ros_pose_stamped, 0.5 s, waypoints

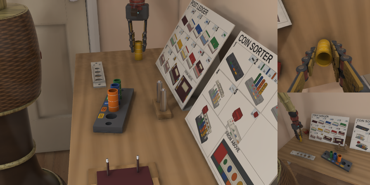R 612 -33 819, 0 0 -100, -85 53 0, 31. Base. Camera -9 -1383 1302, 38 82 -43, 90 -43 -3
pose: {position: {x: 0.6117, y: -0.0330, z: 0.8185}, orientation: {x: 0.487, y: -0.873, z: 0.000, w: 0.000}}
gripper: {position: 0.0312}
base: {forward: 0.0000, left: 0.0000, turn_left: 0.000}

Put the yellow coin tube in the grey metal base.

pose: {position: {x: 0.5965, y: -0.0560, z: 0.8682}, orientation: {x: 0.486, y: -0.874, z: 0.001, w: 0.000}}
gripper: {position: 0.0219}
base: {forward: 0.0006, left: -0.0003, turn_left: 0.000}
